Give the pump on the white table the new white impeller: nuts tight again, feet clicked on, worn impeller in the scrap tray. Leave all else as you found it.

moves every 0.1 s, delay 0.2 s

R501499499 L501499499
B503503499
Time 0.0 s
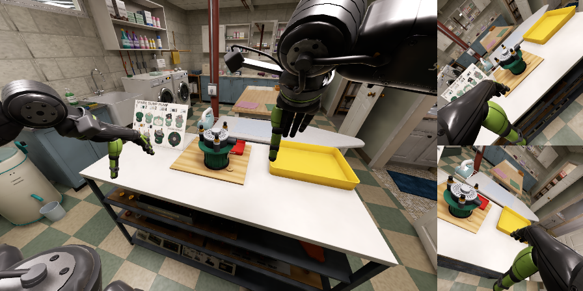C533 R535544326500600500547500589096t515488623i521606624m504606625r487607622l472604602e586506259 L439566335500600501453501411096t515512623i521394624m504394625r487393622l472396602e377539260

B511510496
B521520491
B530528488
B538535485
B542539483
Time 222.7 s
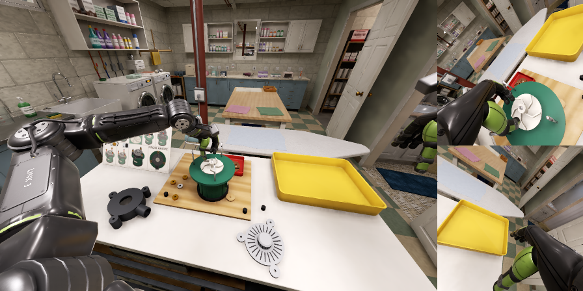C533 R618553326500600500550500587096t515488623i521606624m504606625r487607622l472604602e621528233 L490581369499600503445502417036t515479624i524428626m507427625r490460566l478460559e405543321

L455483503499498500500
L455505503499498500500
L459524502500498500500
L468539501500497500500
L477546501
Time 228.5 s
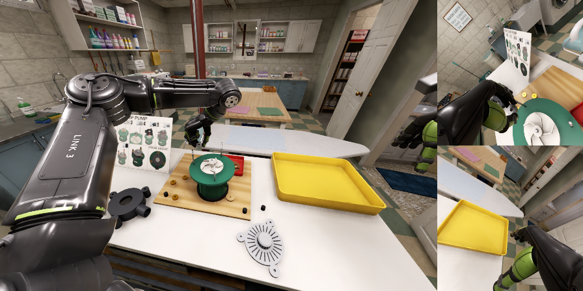C533 R618553326500600500550500587096t515488623i521606624m504606625r487607622l472604602e621528233 L483573370499600501596501472016t515469624i524440625m506437625r489457556l478458551e442521330

L508508498501490499500e515506503
L503503498t500483494
L500500499t500488497i499505499m501508497
hold
Li499505498m500508497
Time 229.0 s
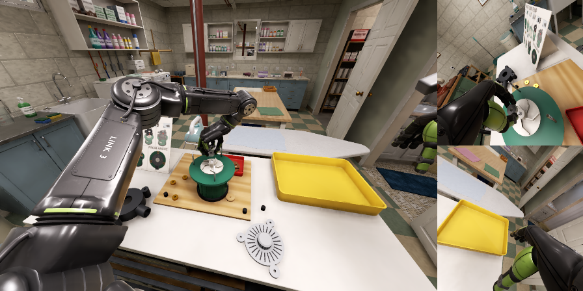C533 R618553325500600500550500587096t515488623i521606624m504606625r487607622l472604602e621528232 L494582369499600501600501508016t515469624i524440625m506437625r489457556l478458551e456524332

Lt500487496
hold
hold
L498500499
hold
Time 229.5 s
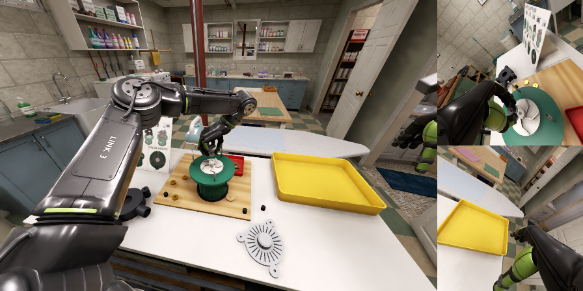C533 R618553325500600500550500587096t515488623i521606624m504606625r487607622l472604602e621528233 L494582369499600501600501507017t514470624i523440625m506437625r489457556l478458551e455524332

hold
hold
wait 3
L500502499
L500505499e505499499
L500507499499500499500e506498499
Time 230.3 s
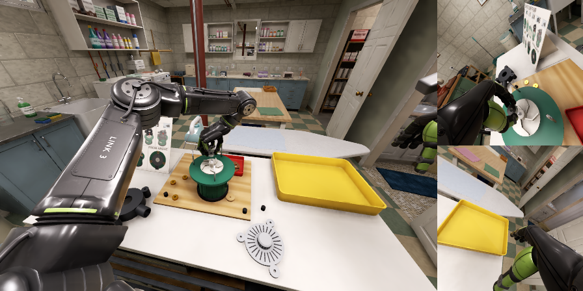C533 R618553325500600500550500587096t515488623i521606624m504606625r487607622l472604602e621528233 L494583369499600501600501507017t514470624i523440625m506437625r489457556l478458551e455524332

L500507499e505499499
L499507499
L499505499
L499504499
L499503499t502487497i499504499
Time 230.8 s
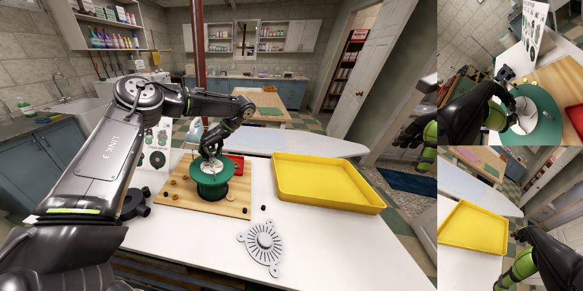C533 R618552325500600500550500587096t515488623i521606624m504606625r487607622l472604602e621528233 L494587369500600500600500507017t514470624i523440625m506437625r489457556l478458551e457523331

L499502499
hold
hold
hold
L499500499
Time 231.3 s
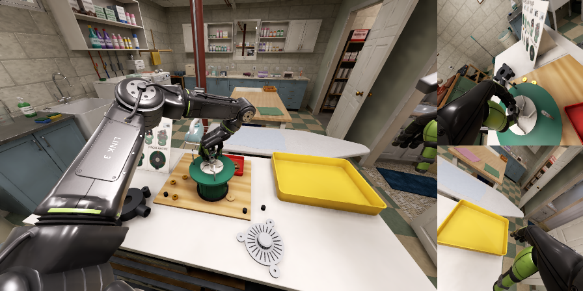C533 R618552325500600500550500587096t515488623i521606624m504606625r487607622l472604602e621528233 L494589369500600500600500507017t515470624i523439625m506437625r489457556l478458551e457524332

L499502499
L499502499
L499502499500501500500t500487496
L499501499500507500500
L499500499500516500500
L499500499500532500500
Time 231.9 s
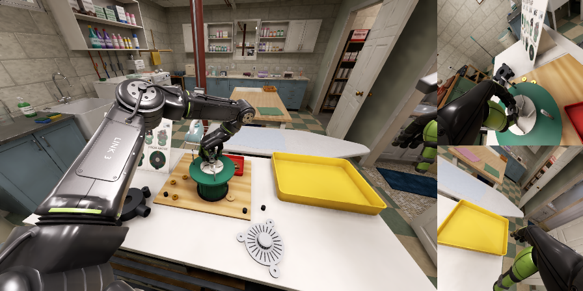C533 R618552325500600500550500587096t515488623i521606624m504606625r487607622l472604602e621528233 L494590369500600499600500507017t515470624i523439625m506437625r489457556l478458551e457525332

L498500499500547500500t499488496e474489494
L498500499500554499500t499485495i499506498m500509496
L498501499499555500500t500483494i499507498m500509496
L499501499499554500500t500481493i499508497m500510495e452511496
L499501499499554500500m500510496
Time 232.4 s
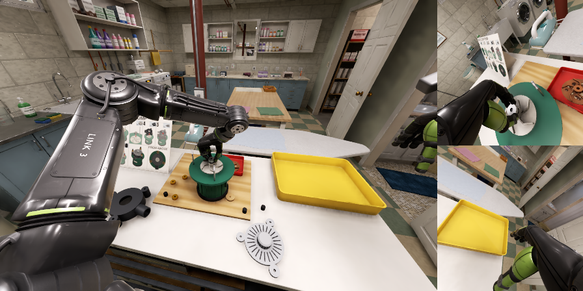C533 R618552325500600500550500587096t515488623i521606624m504606625r487607622l472604602e620528233 L494590369500600500575500434017t515470624i523439625m506437625r489457556l478458551e444520330

L499502499499555499500
L499502499499554499500i499507498e448530489
L499502499500552499500
L499502499500549499500
L499502499500545499500
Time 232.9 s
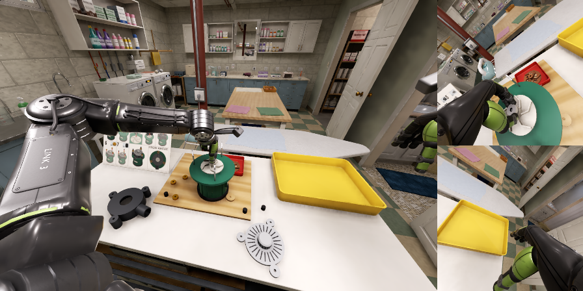C533 R618552326500600500550500587096t515488623i521606624m504606625r487607622l472604602e621528233 L495589369500600499482499402016t515470623i524440625m507438625r489457556l478458551e418530326

L499502500499541499500
L499502500499539499500e492509497
L499501501499539499500
L499501501499539500500e505518508
L500501501500540500500e511524513
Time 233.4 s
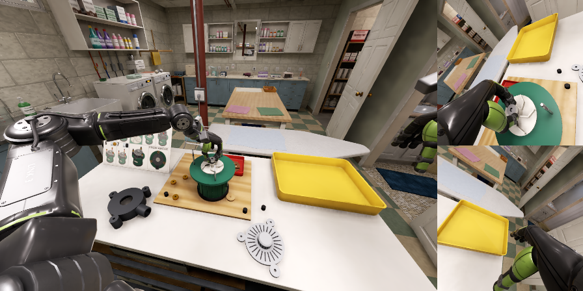C533 R618552326500600500550500587096t515488623i521606624m504606625r487607622l472604602e621528233 L495589369500600500416500446016t515470623i524440625m507438625r489457556l478458551e406540321

L500501501499545500500e519525517
L500501501499547500500t499485496i499505499m499507498
L500501501499537499500t499495499i500502499m500502499
L501501501499522499500t499501500i500499500m500499500
L500501501499504500500t498503500i500497500m500496500
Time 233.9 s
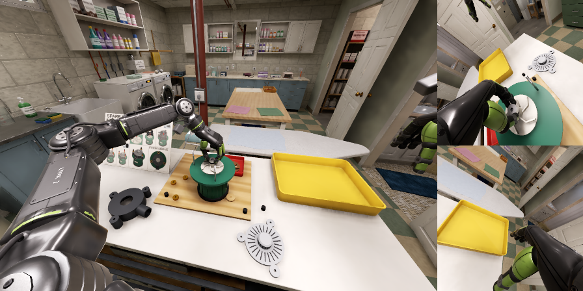C533 R618553326500600500550500587096t515488623i521606624m504606625r487607622l472604602e621528233 L495590369500600501403500523017t517471624i524439625m507438625r489457556l478458551e414550328

L500501500499488500500t498504500i500495500m500494500
L500500499500470500500t498506500i499491500m500493500r500501504l500501504
L499499498500456500500t498506500r500501503l500501503
L499497497500453500500t499502500i500496500r500502506l501502505e477493484
L500498497500456500500t500499500r500501504l500500503
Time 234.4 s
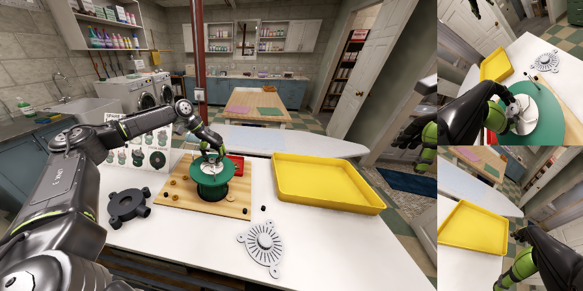C533 R618553325500600500550501587096t515488623i521606624m504606625r487607622l472604602e621528232 L494591369500600500401500513028t516476624i524433625m507432625r490458556l478459551e413551327

L501498498500458500500l500500503
L501499499500458500500r500500502l500500503
L500500500500457500500r500500502l501500502
L500499499501455500500r500500502
L500498499501451501500r500500502l501500501
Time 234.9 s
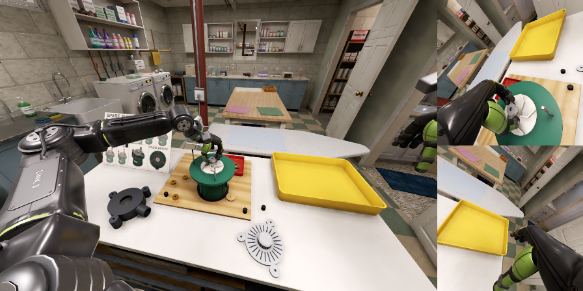C533 R618552326500600500550500587096t515488623i521606624m504606625r487607622l472604602e621528233 L494590369500600499430499429033t515477624i524429625m507430625r490459563l478460558e406547322

L500498499501448501500
L501498499500446500500l500501501
L500498500500444500500e549487520
L500498500500444501500r500500501e552482516
L500499499500445502500e552473509
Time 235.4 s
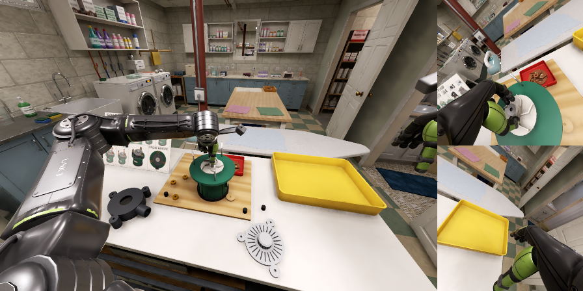C533 R618552326500600500550500587096t515488623i521606624m504606625r487607622l472604602e621528233 L495590369502600500518499402033t515477624i524429625m507430625r490459565l478461559e419543330

L499499498500445502500e553467502
L498497499500444501500e551470498
L498496499500445500500e546481498
L499497498501454500500t500489500i500512500m499511500e534495500
L500500497501469501500e522502501
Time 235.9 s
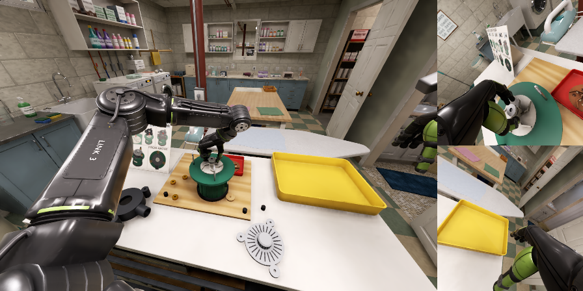C533 R618552325500600500550500587096t515488623i521606624m504606625r487607622l472604602e621528233 L494590369500600500594499467033t515477624i524429625m507430625r490459566l478461560e445529333

L499501497t500490500i500506500m500510500e511497498
L499500498499505499500t500498499i499502499m500501499e503492497
L499500498499523499500t501490497i498505498m500504498r500500498l501500498
L499500498500541500500t501482494i498510497m499508496r500500497
L500500498500551500500t501480493i498511496m500509496l501499497
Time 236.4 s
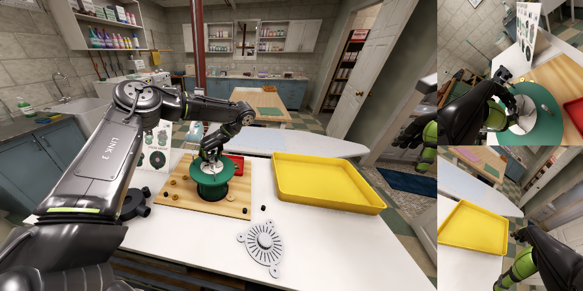C533 R618553325500600500550500587096t515488623i521606624m504606625r487607622l472604602e621528233 L494591368500600500600500495019t516471625i524437626m506437625r490459566l478461559e455525332

L499500499499554500500t500480493i498512496m500510496r500500497
L499500499499555500500r500500497l501500498
L500501498499556500500l500500498
L500501498499556499500r500500497l500500498
L500501498499555499500
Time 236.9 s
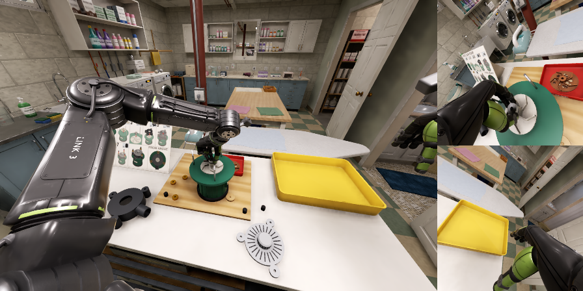C533 R618553325500600500550500587096t515488623i521606624m504606625r487607622l472604602e621528233 L494590369500600500552500415016t516469624i524438625m506438625r490460562l479460556e437523330

L501501497500553499500r500499497l500499498
L501501497500550499500e462521486
L501502497499547499500
L501502497499543499500r500499498l500499498
L501501497500541499500
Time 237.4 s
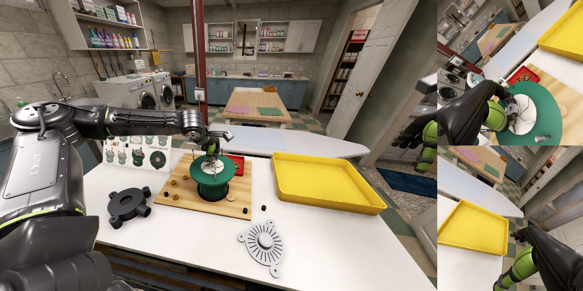C533 R618553326500600500550500587096t515488623i521606624m504606625r487607622l472604602e621528233 L495590369500600500458500409016t515469624i524438625m506437625r490459558l478459553e412533323

L501501498500540499500
L501501498499539500500t504480494r500499499e502517506
L501501498499539500500e507520510
L501501498499543500500e516524516
L501501498499548500500
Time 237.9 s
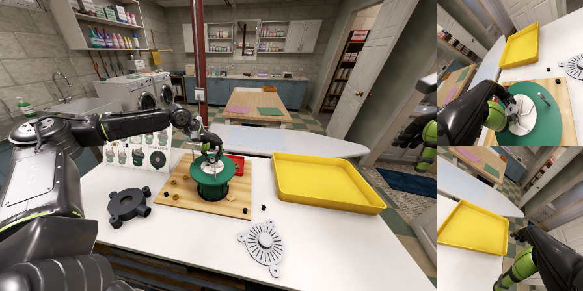C533 R618552326500600500550500587096t515488623i521606624m504606625r487607622l472604602e621528233 L495590369500600500407500464016t514470624i524439625m506438625r490458556l478458551e407542321

L501501498499545499500t501488496i499505498m500505498
L501500497499532499500t499499500i500501500m500501500
L501500497499518500500t499502500i500498500m500497500
L501500498500508500500t499503500i500496500m500495500
L500500498t500505499i500491500m500492500r500501502l500501501
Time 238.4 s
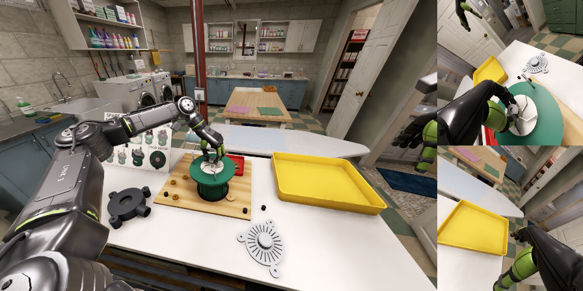C533 R618552326500600500550500587096t515488623i521606624m504606625r487607622l472604602e621528233 L495590368501600500405501531018t515472624i524439625m506439625r490457556l478458551e417549329

Lt500505499r500501504l500501504
Ll501503504
L500499499500497501500t501500500r500501506l501501505
L500499499500490501500m500499500
L500499499500479500500i500499500r500501505l500500503
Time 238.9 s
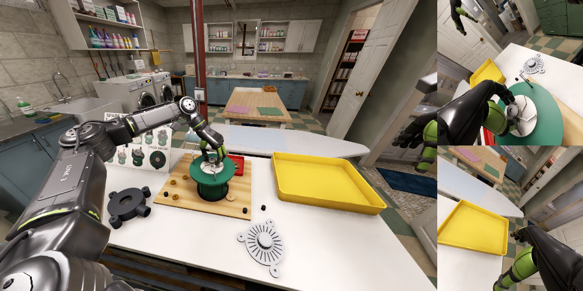C533 R618552325500600500550500587096t515488623i521606624m504606625r487607622l472604602e621528233 L495590368501600500407500537034t514479624i524430625m506430625r490459560l478461555e418549330

L499499499500465500500r500500502e478496487
L499499498500456500500r500500502l500500502
L500498498501456499500e481491486
L500499498501458499500
L501499498500459500500
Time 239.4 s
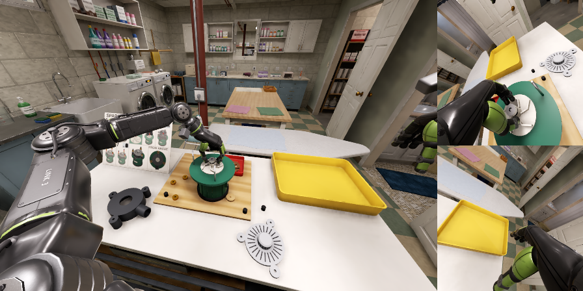C533 R618553325500600500550500587096t515488623i521606624m504606625r487607622l472604602e621528233 L494591368499600500402499480033t515477624i524429625m506429625r490460565l478461559e409548325

L501499499500460500500
L501498500500460500500
L500499499500458500500e515484507
L500498499501455500500
L499497499501452501500
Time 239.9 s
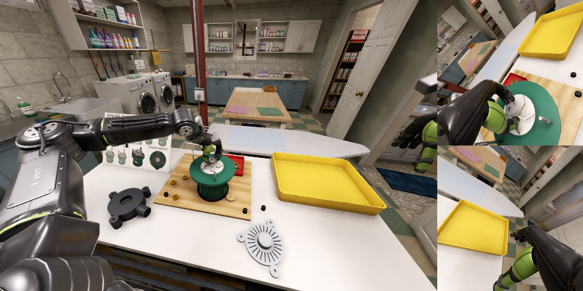C533 R618553326500600500550500587096t515488623i521606624m504606625r487607622l472604602e621528233 L495591368500600499444500417033t515477624i524429625m506429625r490460566l478461559e407544322

L500498499500449501500e541482518
L500499500500446501500
L500498500500444501500
L500498499500444501500e552489513
L499499498500445501500e551483507
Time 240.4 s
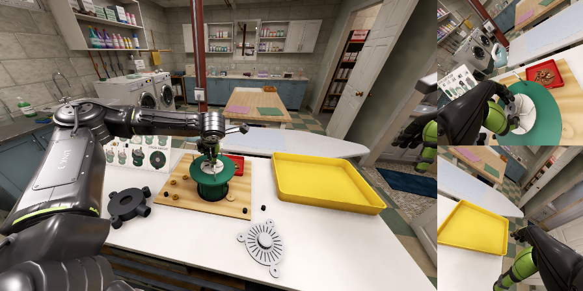C533 R618553326500600500550500587096t515488623i521606624m504606625r487607622l472604602e621528233 L495591369501600500535500406033t515477624i524429625m506429625r490460566l478461559e424535330

L499498498500445501500e550481502
L499498499500445501500e546486499
L499498499500451500500t500492500i500508500m500509500e537495500
L500498499500466500500t500489500i500511500m500511500e525499500
L499499499500483500500t500490500i500511500m500511500e514498499
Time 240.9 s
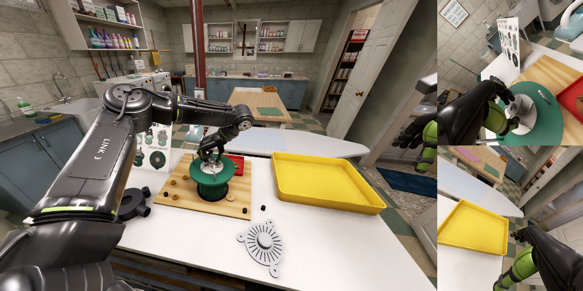C533 R618553325500600500550500587096t515488623i521606624m504606625r487607622l472604602e621528233 L494591368500600500596500473033t515477624i524429625m506429625r490460566l478461559e449527333

L498500499500501500500t500501500i499500500m500499500
L499500499500519500500t501495498i499502499m500502498r500500499
L499500499500538500500t502486496i498505498m500506497r500500497l501500498e482491496
L499500499499550500500t502479493i499510497m500509496
L499500499499554500500r500500497l501500497
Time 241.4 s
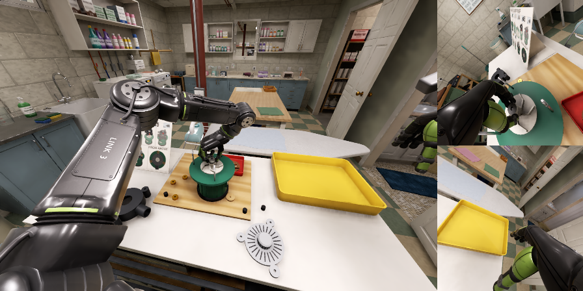C533 R618552325500600500550500587096t515488623i521606624m504606625r487607622l472604602e621528233 L494591368500600500599500484019t515471624i524436626m506437625r490460565l478461559e454525332

L500500499499555499500i499512497m499509497r500500497
L500500499499555499500i498512496l501500498
L500501499499555499500r500500497l500500498
L501501498500555499500l500500498
L501501497500554499500
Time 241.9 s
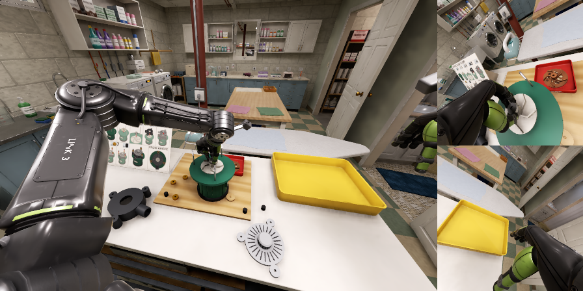C533 R618552326500600500550500587096t515488623i521606624m504606625r487607622l472604602e621528233 L494591369500600499546500411016t516469624i524436626m506439625r490460561l479460556e433524329

L501501497499551500500t502481494r500499497l500499498
L502501497499548500500
L502501497499544499500e480515491
L502501497499541499500r499499499l500499498
L502501497499539499500
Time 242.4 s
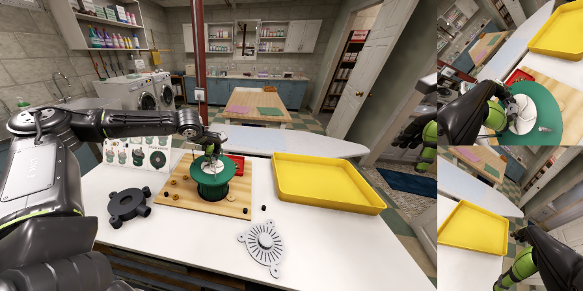C533 R618552326500600500550500587096t515488623i521606624m504606625r487607622l472604602e621528233 L495590369499600501444500417016t514469624i524437625m505439625r491459557l479459553e410536322

L502501497499539499500e501518506
L502501497498539500500r500498499e506522510
L502501497498541501500e516524516
L501501497498547500500
L501501497498546500500t502487496i499506498m500504498
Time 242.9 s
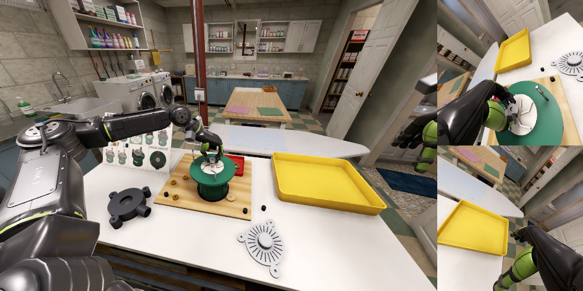C533 R618553326500600500550500587096t515488623i521606624m504606625r487607622l472604602e621528233 L495590369500600501403500477016t514470624i524438625m505439625r490457556l478459551e407544322

L502500497498534500500t500498500i500501500m500501500r500501500
L502500496498517500500t499502500i500498500m500498500
L501500496499499500500t499503500i500496500m500495500
L500500497499483500500t499505499i500493500m500491500r500501502l500501501
L500499498499467500500t500505500m500492501r500503503l500501503
